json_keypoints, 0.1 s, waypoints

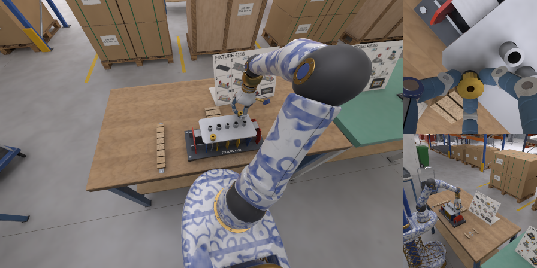R 459 -143 157, -1 0 -100, -37 93 0, 23, tips 0 -19 146, 18 10 147, -16 10 146. Base. Camera 9 138 714, 54 -10 -83, -18 -98 0
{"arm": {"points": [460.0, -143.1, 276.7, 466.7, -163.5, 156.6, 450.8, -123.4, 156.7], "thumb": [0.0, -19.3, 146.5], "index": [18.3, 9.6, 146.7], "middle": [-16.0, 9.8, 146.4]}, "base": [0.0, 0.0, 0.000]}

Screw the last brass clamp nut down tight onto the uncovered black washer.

{"arm": {"points": [459.6, -142.8, 277.2, 457.6, -157.2, 157.1, 460.2, -128.1, 157.2], "thumb": [0.0, -0.3, 135.9], "index": [-7.7, -3.4, 130.7], "middle": [6.0, -3.7, 131.4]}, "base": [0.0, -0.2, 0.000]}
